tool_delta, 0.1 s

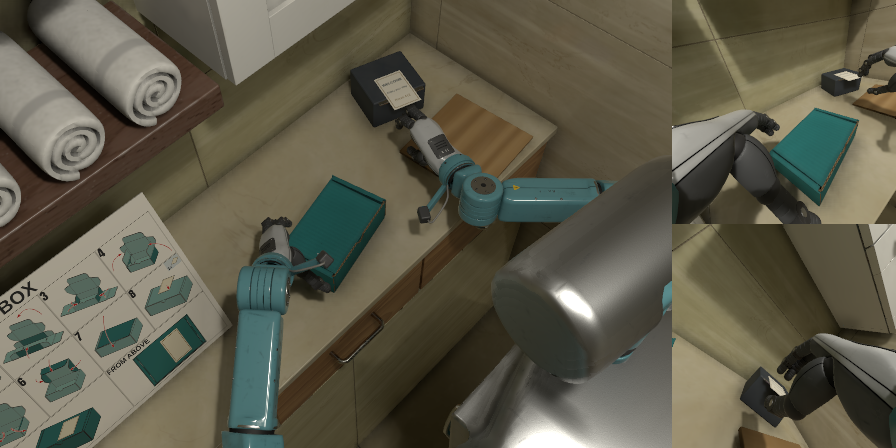R 92 1041 848, -32 69 65, -31 -72 62, 36, tips 15 21 124, 21 72 125, 4 73 126. L -93 1045 601, 43 86 26, 51 0 -86, 96, tips 15 24 116, 21 -117 117, 4 -119 118. Base. Camera 2010, -3 84 54, 100 4 0

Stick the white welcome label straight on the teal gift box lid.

R465518526499500501501t500500500i500500500m500500500 L508499495488489509500t500499500i500500500m500500500 B500500500
